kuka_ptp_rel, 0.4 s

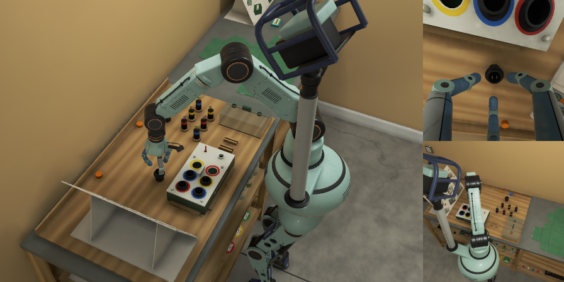R joints -30 35 95 -3 45 -40, 458 272 959, 0 1 -100, 30 95 1, 52, tips 0 -34 147, 30 17 147, -29 17 147. Torso joints 314. Base. Camera -213 1238 2313, 29 -63 -72, -90 -44 2

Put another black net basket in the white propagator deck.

PTP_REL {A1 -0.04, A2 2.42, A3 0.06, A4 -0.15, A5 -2.50, A6 0.24}
GRIP(47.6)
SET_thumb({thumb_x 0.0, thumb_y 2.6, thumb_z -0.5})
SET_index({index_x -3.6, index_y -2.6, index_z -0.9})
SET_middle({middle_x 3.7, middle_y -1.5, middle_z -0.9})
